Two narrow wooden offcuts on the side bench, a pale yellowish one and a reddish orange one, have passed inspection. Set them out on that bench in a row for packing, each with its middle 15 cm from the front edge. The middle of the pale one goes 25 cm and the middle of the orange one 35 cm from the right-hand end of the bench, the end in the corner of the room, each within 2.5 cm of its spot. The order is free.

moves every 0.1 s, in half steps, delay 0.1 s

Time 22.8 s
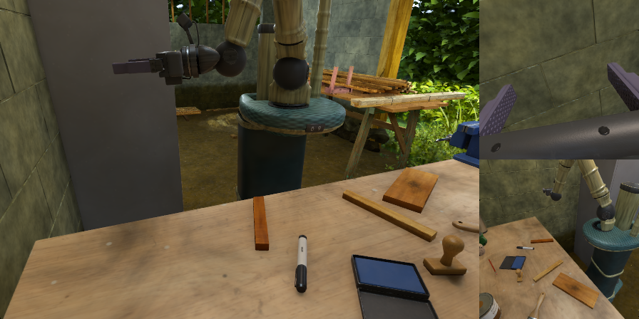C523 R437515411401508490490500600110e523441443

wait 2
Re497498492
R500502500e492494483
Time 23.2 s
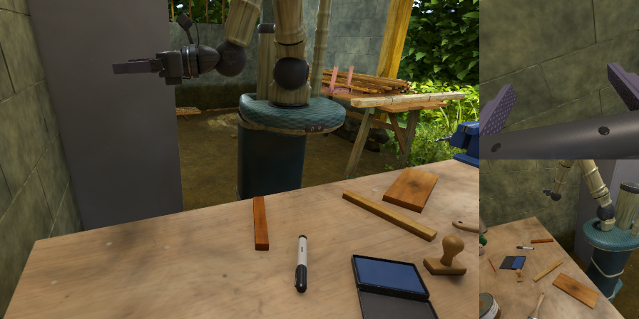C523 R437515411401507490490500600110e522440442

Re489490477
Re488488473
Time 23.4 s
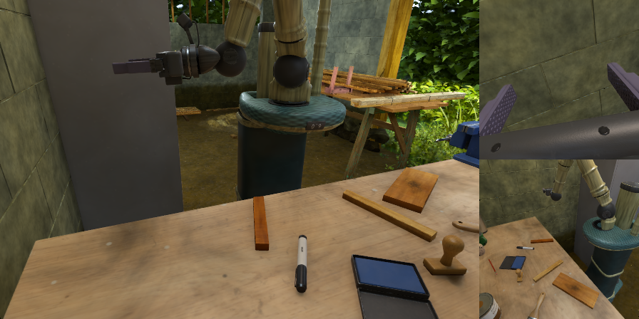C523 R437515411401507490490500600110e521439440

Re488488469
R500500500e486488468
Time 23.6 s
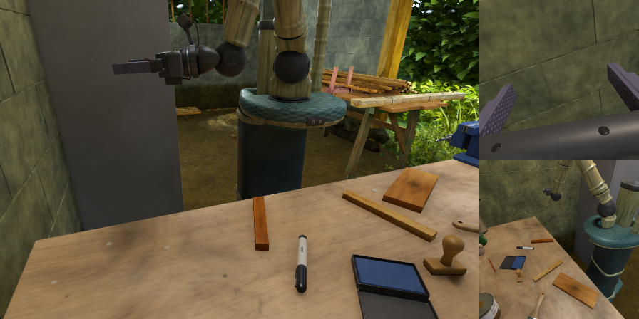C523 R437515411401507490490500600110e520438437

Re486488470
Re486490474
